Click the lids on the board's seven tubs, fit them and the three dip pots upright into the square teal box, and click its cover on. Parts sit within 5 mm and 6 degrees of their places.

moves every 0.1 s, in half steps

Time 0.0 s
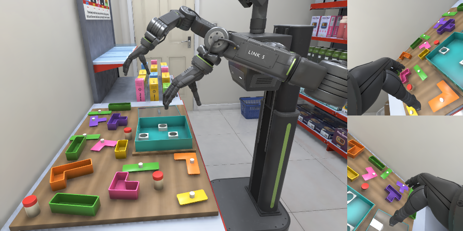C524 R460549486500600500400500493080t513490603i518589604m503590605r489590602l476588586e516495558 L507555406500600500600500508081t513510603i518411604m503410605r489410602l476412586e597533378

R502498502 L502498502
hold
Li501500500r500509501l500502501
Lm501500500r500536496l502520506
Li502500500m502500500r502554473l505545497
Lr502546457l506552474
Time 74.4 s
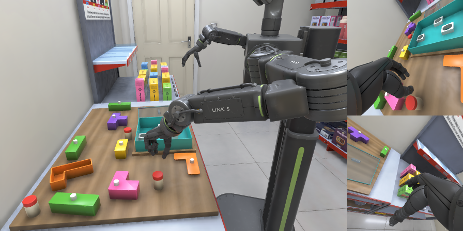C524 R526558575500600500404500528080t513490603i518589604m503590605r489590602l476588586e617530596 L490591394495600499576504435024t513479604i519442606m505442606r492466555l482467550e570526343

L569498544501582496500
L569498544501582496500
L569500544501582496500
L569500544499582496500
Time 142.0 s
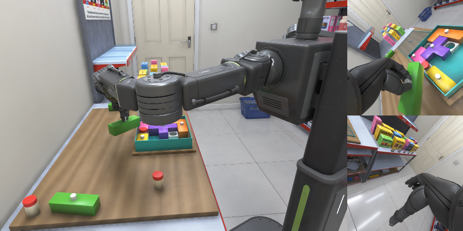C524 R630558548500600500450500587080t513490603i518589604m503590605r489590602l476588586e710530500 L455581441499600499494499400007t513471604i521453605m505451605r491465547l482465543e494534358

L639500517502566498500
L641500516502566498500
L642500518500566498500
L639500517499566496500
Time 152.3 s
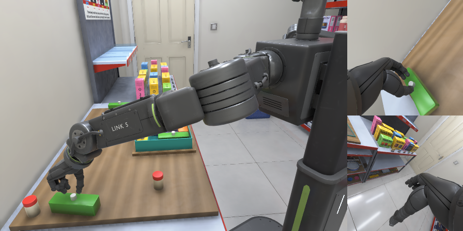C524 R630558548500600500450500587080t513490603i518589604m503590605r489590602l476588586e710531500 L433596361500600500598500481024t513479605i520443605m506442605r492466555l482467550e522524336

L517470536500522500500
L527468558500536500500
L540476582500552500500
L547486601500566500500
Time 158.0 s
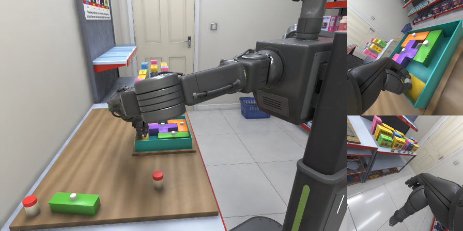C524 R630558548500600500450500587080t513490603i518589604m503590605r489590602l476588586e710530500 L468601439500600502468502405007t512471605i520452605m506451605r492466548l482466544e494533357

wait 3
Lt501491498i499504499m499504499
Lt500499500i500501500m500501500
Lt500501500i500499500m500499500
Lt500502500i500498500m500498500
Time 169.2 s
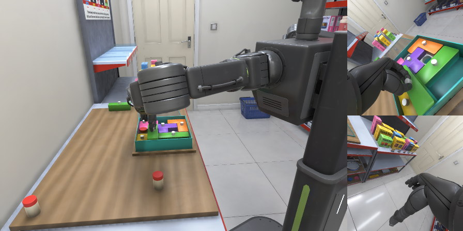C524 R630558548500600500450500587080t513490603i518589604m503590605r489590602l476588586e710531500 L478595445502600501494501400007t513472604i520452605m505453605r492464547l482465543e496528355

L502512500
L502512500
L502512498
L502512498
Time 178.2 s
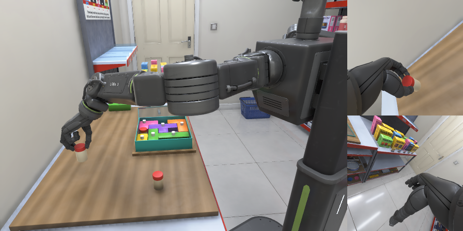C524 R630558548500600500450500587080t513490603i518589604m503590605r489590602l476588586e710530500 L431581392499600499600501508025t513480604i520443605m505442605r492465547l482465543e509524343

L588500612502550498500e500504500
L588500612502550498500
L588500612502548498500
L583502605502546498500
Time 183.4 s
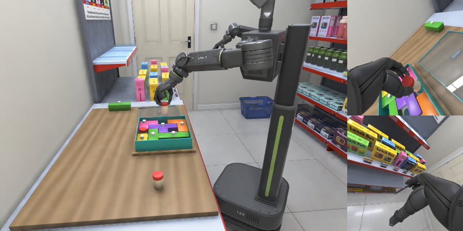C524 R583558670500600500415500553080t513490603i518589604m503590605r489590602l476588586e677530666 L489582481501600500600499506025t512479604i520443605m505442605r491464547l482465543e569524433

L497506493500494500500
L491512485500488500500
L486518480500484500500
L486520480502482500500
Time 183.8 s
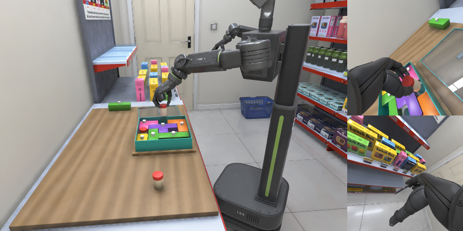C524 R583558670500600500415500553080t513490603i518589604m503590605r489590602l476588586e677530666 L487584479501600501599499512025t512479604i520443605m505442605r491464547l482465543e568524434

L491514485
L497508493
hold
hold
hold
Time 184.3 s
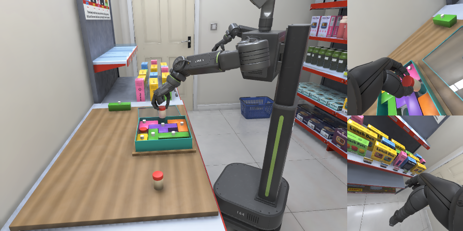C524 R583558670500600500415500553080t513490603i518589604m503590605r489590602l476588586e677530666 L486585478501600501599499517025t512479604i520443605m505442605r491464547l482465543e567525434

L502500500496500501500
L502502500490500502500
L502504500488498502500
L502508502
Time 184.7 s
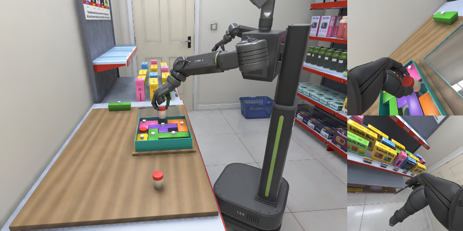C524 R583558670500600500415500553080t513490603i518589604m503590605r489590602l476588586e677530666 L486586478500600496599500517025t512479604i520443605m505442605r491464547l482465543e566525434

L502510502494500501500
L502512500
L502512498
L502514498
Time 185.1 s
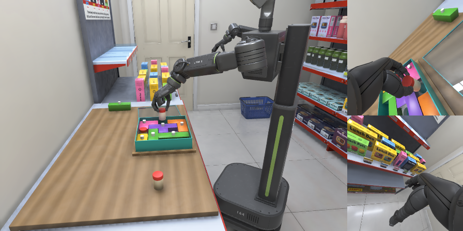C524 R583558670500600500415500553080t513490603i518589604m503590605r489590602l476588586e677530666 L486588478500600495599501517025t512479604i520443605m505442605r491464547l482465543e564525435

L502514500
L502514500
L502514500
L502514500
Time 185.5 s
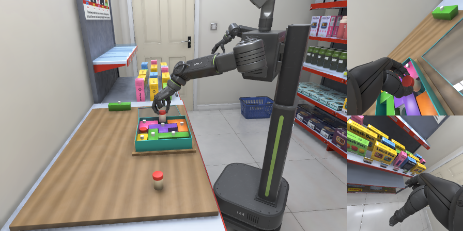C524 R583558670500600500415500553080t513490603i518589604m503590605r489590602l476588586e677530666 L486591477500600495599501517025t512479604i520443605m505442605r491464547l482465543e564525435

L502514500
L502512500t502485496i499507498
L502512500
L502512500
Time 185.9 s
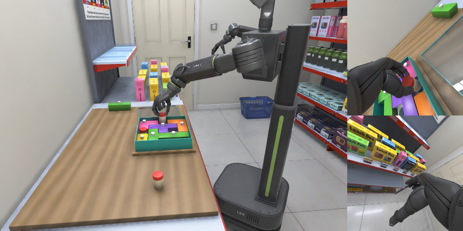C524 R583558670500600500415500553080t513490603i518589604m503590605r489590602l476588586e677530666 L486593478500600495599501517025t512480604i520443605m505442605r491464547l482465543e563525435

L502514500
L502514500
L502514500
L502514500
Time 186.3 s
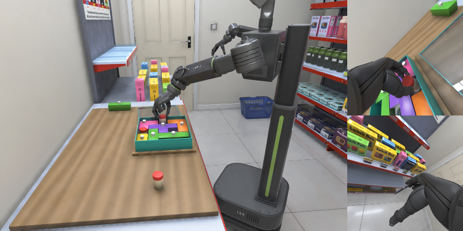C524 R583558670500600500415500553080t513490603i518589604m503590605r489590602l476588586e677530666 L486596478500600495599501517025t513480604i520443605m505442605r491464547l482465543e562526435

L502512500
L502512500
L502514500
L502514500
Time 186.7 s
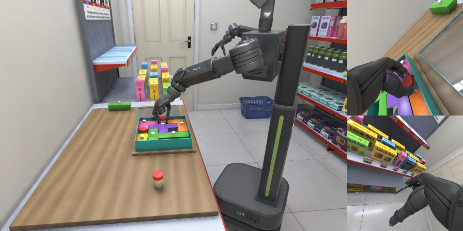C524 R583558670500600500415500553080t513490603i518589604m503590605r489590602l476588586e677530666 L486598478500600495599501517025t513480604i520443605m505442605r491464547l482465543e561526436

L502514500
L502512500
L502510498
hold
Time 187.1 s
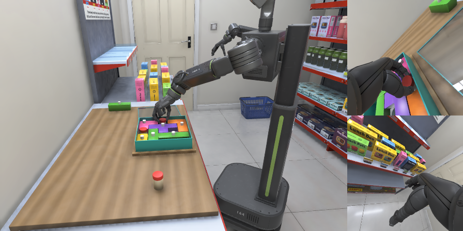C524 R583558670500600500415500553080t513490603i518589604m503590605r489590602l476588586e677530666 L486601478500600495599501517025t513480604i520443605m505442605r491464547l482465543e560526436

hold
L502500500
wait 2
Lt500492498i499504499m500504499
Lt500501500i500500501m500501500
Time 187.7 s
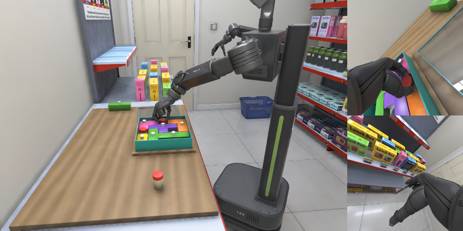C524 R583558670500600500415500553080t513490603i518589604m503590605r489590602l476588586e677530666 L486601478500600495599501517025t512480604i520443605m505442605r491464547l482465543e560526436

Li500499500m500499500
Lt500501500i500498500m500498500
Lt500502500i500498500m500498500
Lt500503500i500497500m500497500
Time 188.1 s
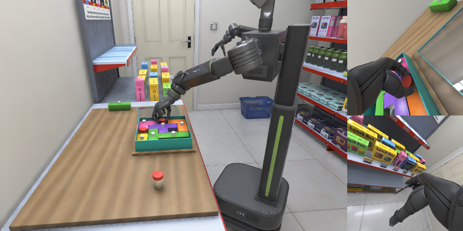C524 R583558670500600500415500553080t513490603i518589604m503590605r489590602l476588586e677530666 L486601478500600495599501517028t512481604i520440605m505439605r491464547l482465543e560526436

Lt500506500i500495500m500495500r500502502l500500501
Lt500507500i500494500m500496500r500502503l501502503
Lt500508500i500494500m501498500r500502506l500502504
Lt500508501l500501502
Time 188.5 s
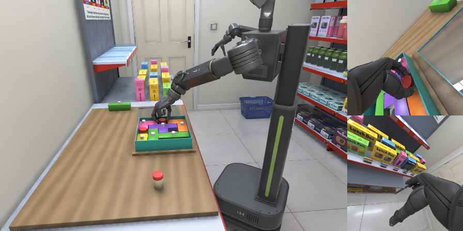C524 R583558670500600500415500553080t513490603i518589604m503590605r489590602l476588586e677530666 L486601478500600495599501517036t512485604i520436605m505435605r492466551l482467546e560526436

L502492500t500508501i500494501l500500501
L502480500i499497500r500500502l500500501
L498468502t501501500i500501500r500500502
L495462507502500502500t500497500i500503500l500500501
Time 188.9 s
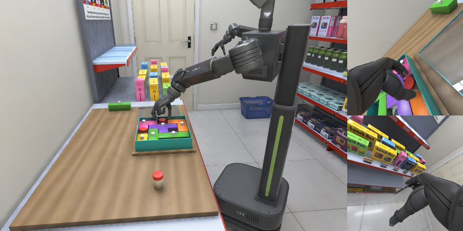C524 R583558670500600500415500553080t513490603i518589604m503590605r489590602l476588586e677530666 L486598478500600495599501517043t513489605i520433605m506435605r492466554l482467548e561526436

L481462520502502502500t500496500l501500501
L463464540502504500500i500502500r500500501l501500501
L442470560502508500500l501500501
L423482579502510500500l500500502
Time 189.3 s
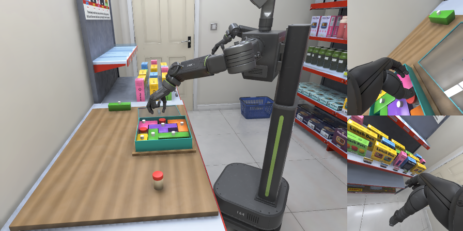C524 R583558670500600500415500553080t513490603i518589604m503590605r489590602l476588586e677530666 L479592485500600496599501514038t513486605i520436605m506435605r492466555l482467549e556527437

L411492592502512502500t500495500i500505500m500505500
L406496597502512502500
L407498599502512502500t500494500i500505500m500505500
L407498599502512502500t500497499i500501499m500502499
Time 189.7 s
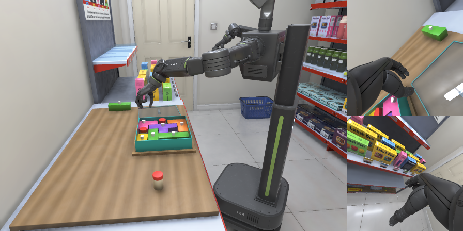C524 R583558670500600500415500553080t513490603i518589604m503590605r489590602l476588586e677530666 L463592501500600497600500507028t513481605i520441605m506441605r492466556l482467550e539532447

L407498599502512502500t500492498i500504499m500504499r500500499l500500499e408522584
L405498599502510502500t500498500i500501500m500501500r500500499l501500500
L404496597503510504500t500494499i500503500m500503499l501500499
L405496599503512504500t501490498i499505500m500505499r500500497l501500498
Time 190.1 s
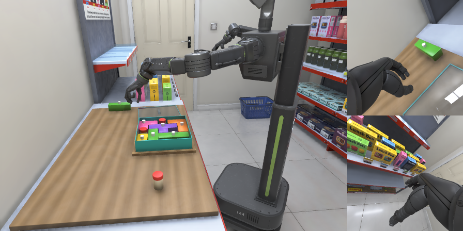C524 R583558670500600500415500553080t513490603i518589604m503590605r489590602l476588586e677530666 L449592515501600498600499502022t513477604i520443605m506443605r492466555l482467550e524536462

L404498597503512504500t500502500i500500501m500500501r500500501l500500501
L405498599502512502500m500498501l500500501
L410504594502510502500r500500502
L417514589502510502500i500499500
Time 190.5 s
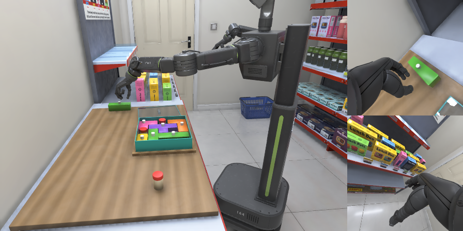C524 R583558670500600500415500553080t513490603i518589604m503590605r489590602l476588586e677530666 L431592534501600500600499494023t513478604i520443606m506443605r492466556l482467550e513539482

L430522572503508504500
L449528552501506504500
L469522530501504504500
L486514513
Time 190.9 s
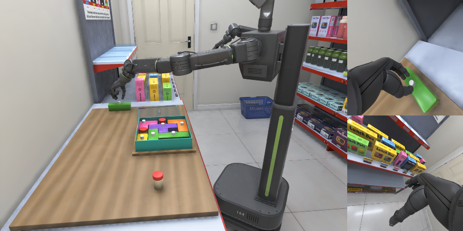C524 R583558670500600500415500553080t513490603i518589604m503590605r489590602l476588586e677530666 L422596543501600501600499491023t513478604i520443606m506442605r492466556l482467550e509542500

hold
hold
hold
hold
L500508498
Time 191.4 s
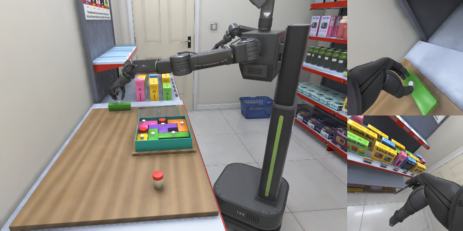C524 R583558670500600500415500553080t513490603i518589604m503590605r489590602l476588586e677530666 L422597543500600501600500490023t513478604i520443606m506442605r492466556l482467550e509543501

L499518496
L499526496498500500500
L500528498
hold
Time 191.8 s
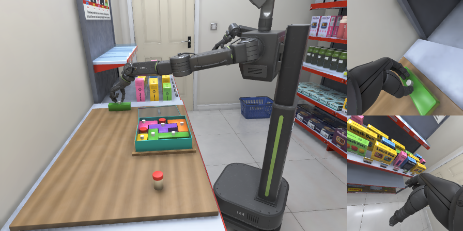C524 R583558670500600500415500553080t513490603i518589604m503590605r489590602l476588586e677530666 L421600543500600500600500490023t513478604i520443606m506442605r492466556l482467550e510545503

L502508498
L504502497
Lt500498501i500504500m500503500
Lt500496501i500506500m500505500
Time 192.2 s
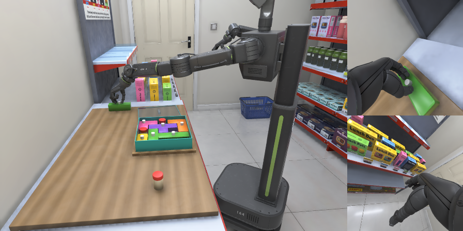C524 R583558670500600500415500553080t513490603i518589604m503590605r489590602l476588586e677530666 L421602543500600500600500490023t513478604i520443606m506443605r492466556l482467550e510545503

Lt500495500
Lt500494500i500507500m500505500
Lt500493500i500506500m500505500
Li500507500m500505500
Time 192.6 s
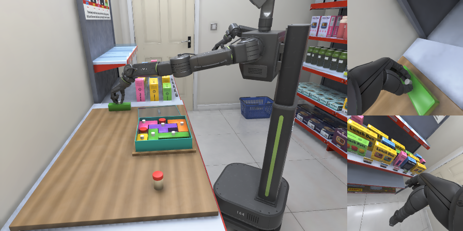C524 R583558670500600500415500553080t513490603i518589604m503590605r489590602l476588586e677530666 L421602543500600500600500490012t513474605i520451606m506449605r492466556l482467550e510545503

Lt500499499i500507499m500505500
Li500502499m500505500
Lt501490497i499505498m500502498
Lt501483495i498506497m499504497r500500498l500500498
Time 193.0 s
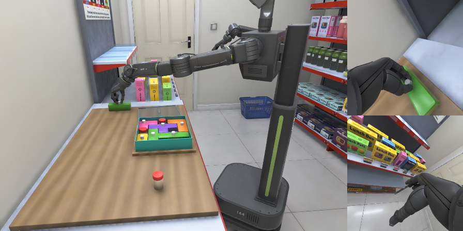C524 R583558670500600500415500553080t513490603i518589604m503590605r489590602l476588586e677530666 L421602543500600500600500490009t512475605i520453606m506453606r492466556l482467550e510545503

L504498497t502478493i498509497m499505496
L502488498m499506497r500500497l501500498
L500472498t502482494m500507497l501500498
L502444498i497510496r500500498e494468491
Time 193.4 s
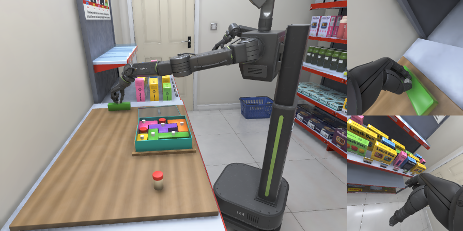C524 R583558670500600500415500553080t513490603i518589604m503590605r489590602l476588586e677530666 L421600543500600500600500490006t512471605i521453606m505451605r492466553l483467548e509545503

L506418497m500508496r500500498l500500498
L514408485
L525414469t503483494r500500498l500500498
L542436443
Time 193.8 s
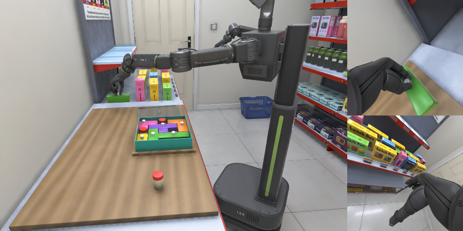C524 R583558670500600500415500553080t513490603i518589604m503590605r489590602l476588586e677531666 L423587541499600500600501490006t512471605i520453606m506451605r492467551l482467546e509538496

L559460422r500500498l500499498
L573480401
L579492392
L585498386r500499499l500499499
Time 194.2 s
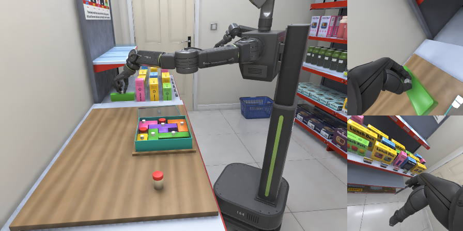C524 R583558670500600500415500553080t513490603i518589604m503590605r489590602l476588586e677531666 L433582526499600500600501491006t512471605i520453606m506451605r492467549l482466544e516535475

L585500386
L585498386
L585498386
L585498386r500499499
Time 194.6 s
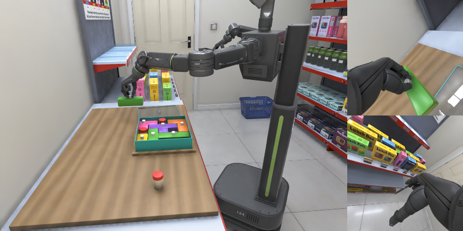C524 R583558670500600500415500553080t513490603i518589604m503590605r489590602l476588586e677530666 L447582507499600500600501491006t512471605i520453606m506451605r492466548l482465543e529534456

L585500386
L585498388
L585498386e605480429
L585498388t504483494r499499499e609482439
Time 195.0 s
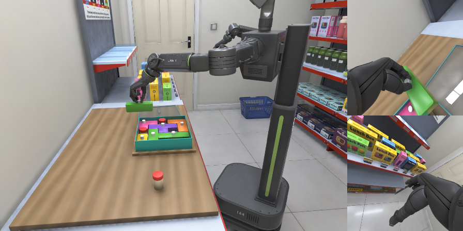C524 R583558670500600500415500553080t513490603i518589604m503590605r489590602l476588586e677530666 L461582489499600500600501490006t512471605i520453606m506451605r492465547l482465543e546530442

L585500386e616486446
L585500386
L585500386
L585498386
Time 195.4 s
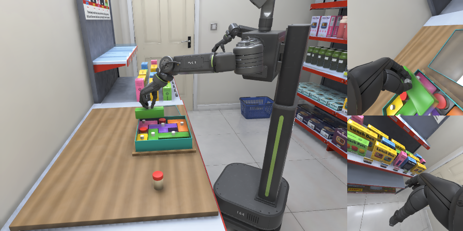C524 R583558670500600500415500553080t513490603i518589604m503590605r489590602l476588586e677530666 L475582470499600500600501490007t513471605i520453606m506451605r491464547l482465543e565527434

L585498388e612484481
L585498388e610490488
L583500389e603494495
L578502396e589502500
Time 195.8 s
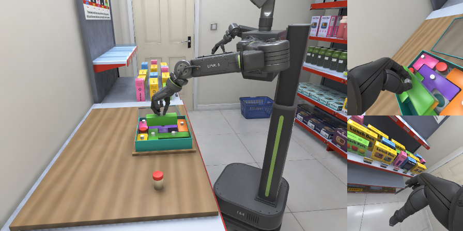C524 R583558670500600500415500553080t513490603i518589604m503590605r489590602l476588586e677530666 L489582451499600500600501490007t513471605i520453606m505451605r491464547l482465543e584525432

L570508406e580502503
L553514427e556506504
L537520450
L520514474500502500500
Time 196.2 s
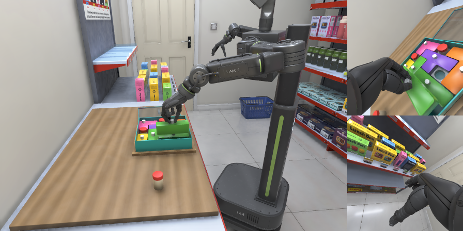C524 R584558670500600500415500553080t513490603i518589604m503590605r489590602l476588586e677530666 L499584438499600500600501490007t513471605i520453606m505451605r491464547l482465543e595526432

hold
hold
hold
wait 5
L500500502
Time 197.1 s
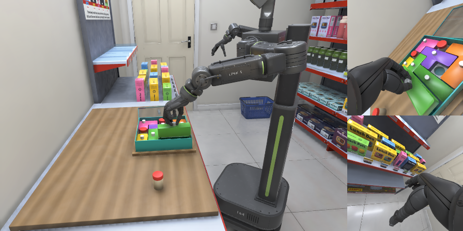C524 R583558670500600500415500553080t513490603i518589604m503590605r489590602l476588586e677530666 L500585436499600500599501490007t513471605i520453606m505451605r491464547l482465543e596526432

L498502502498502500500
L499506504t502483494i497511495m499508496
L500508502
L500512502
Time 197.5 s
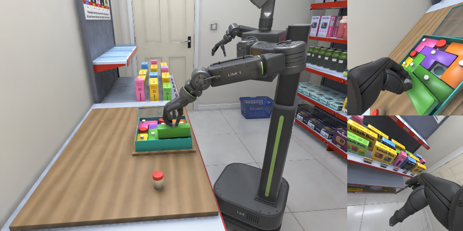C524 R583558670500600500415500553080t513490603i518589604m503590605r489590602l476588586e677530666 L500586437499600499599501489006t512471605i519453606m505451605r491464547l482465543e595526432

L502512500
L502512500
L502512500
L502512498
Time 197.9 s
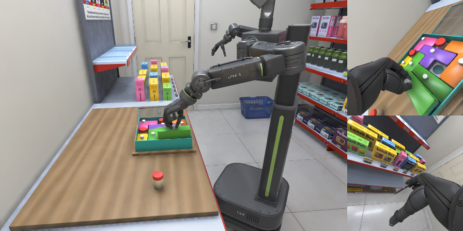C524 R583558670500600500415500553080t513490603i518589604m503590605r489590602l476588586e677530666 L500589437499600499599501489007t512471605i519453606m505451605r491464547l482465543e595527432

L504514497
L504512497
L502512498
L502512500
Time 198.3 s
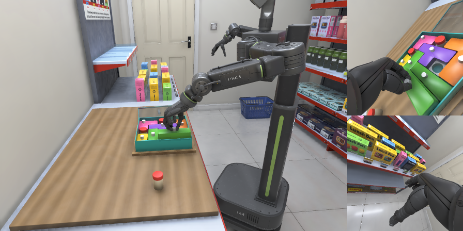C524 R583558670500600500415500553080t513490603i518589604m503590605r489590602l476588586e677530666 L500591436499600499599501489006t512471605i519453606m505451605r491464547l482465543e595528432

L502514500
L502514500
L502512500
L500512500
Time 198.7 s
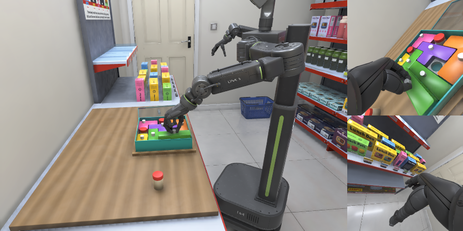C524 R583558670500600500415500553080t513490603i518589604m503590605r489590602l476588586e677530666 L500593436499600499599501489006t512471605i519453606m505451605r491464547l482465543e594528432

L500512500
L502512500
L502512500
L502512500
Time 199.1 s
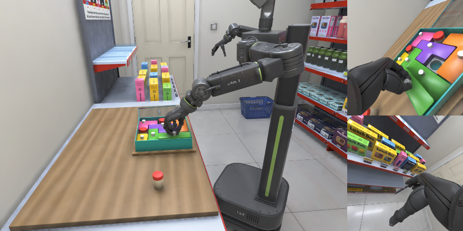C524 R583558670500600500415500553080t513490603i518589604m503590605r489590602l476588586e677530666 L500596436499600499599501489006t512471605i519453606m505451605r491464547l482465543e594529432

L500512500
L500514500
L500514500
L502512500
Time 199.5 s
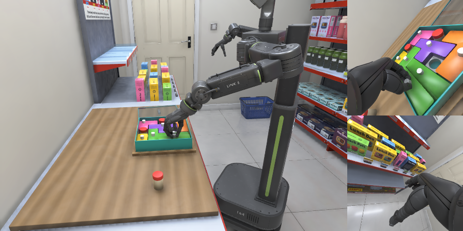C524 R583558670500600500415500553080t513490603i518589604m503590605r489590602l476588586e677530666 L500598436499600499599501489006t512471605i519453606m505451605r491464547l482465543e593529432

L502512500
L502512500
L500512500
L500510500
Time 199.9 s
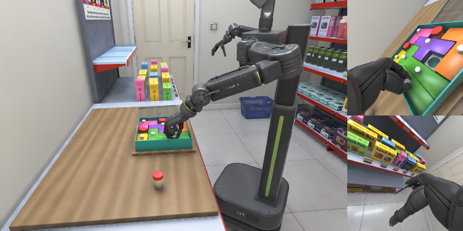C524 R583558670500600500415500553080t513490603i518589604m503590605r489590602l476588586e677530666 L500600436499600499599501489006t512471605i519453606m505451605r491464547l482465543e592530432

hold
Lt502484494i498511496
L502502500
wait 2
Lt501492498i499505498m500504498
Lt500499500i500499500m500501500
Lt500501500m500499500
Lt500502500i500498500m500498500
Lt500502500i500498500m500498500
Lt500503500i499497500m500497500
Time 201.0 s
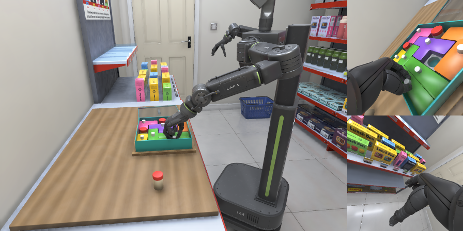C524 R584558670500600500415500553080t513490603i518589604m503590605r489590602l476588586e677530666 L500601436499600499599501489010t512473605i520451606m505449605r491464547l482465543e592530432

Lt501506500i500491500m500494500r500500502l500500501
Lt501506500i500491499r500501503l500502504
Lt501506500i501491499m501498500r500502506l500501503
Lt501505500
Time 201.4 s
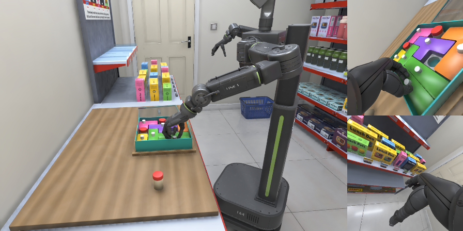C524 R583558670500600500415500553080t513490603i518589604m503590605r489590602l476588586e677530666 L500601436499600499599501489021t512477604i520442605m505444605r491466551l481466546e592530432

L502494500i500501500r500500503l501501503
L502482500r500500503e508504500
L500468498500498502500t500509500i500496501m500492500r500500502e513498502
L498462490500494502500t500510500i500490500m500488500l500500502
